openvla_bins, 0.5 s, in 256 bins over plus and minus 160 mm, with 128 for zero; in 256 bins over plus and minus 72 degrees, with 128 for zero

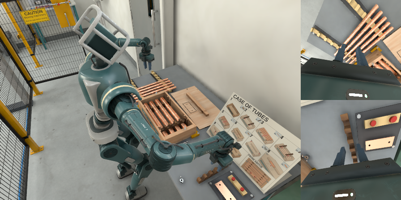R 327 327 912, 7 75 65, 46 56 -69, 34. L -20 -253 1435, 8 74 67, 79 36 -49, 32. Base. Camera 941, -8 -75 -66

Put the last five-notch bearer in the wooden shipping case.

112 161 143 128 129 129 80 128 128 128 128 128 128 75 128 128 128
